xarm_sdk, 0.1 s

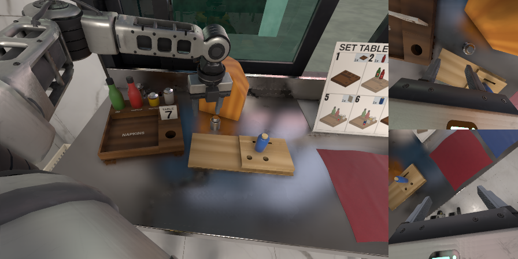R 365 -247 255, 43 0 -90, 0 -100 0, 110. L 473 229 122, 7 7 -99, 65 -76 -1, 59. Base. Head 32 47. Camera 107 43 473, 58 37 -73, 54 -84 0
right.set_servo_cartesian([365.4, -247.2, 254.8, 179.8, -25.7, 0.2])
right.set_gripper_position(850)
left.set_servo_cartesian([472.9, 229.0, 121.6, -179.5, -5.8, 40.9])
left.set_gripper_position(456)
base.move(0.0, 0.0, 0.0)
head.move(32.4, 47.0)

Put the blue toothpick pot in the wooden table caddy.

right.set_servo_cartesian([365.5, -247.3, 254.8, 179.8, -25.7, 0.2])
left.set_servo_cartesian([481.6, 176.5, 119.9, -179.7, -5.8, 40.9])
left.set_gripper_position(441)
base.move(-0.1, 0.0, 0.0)
head.move(32.2, 46.9)
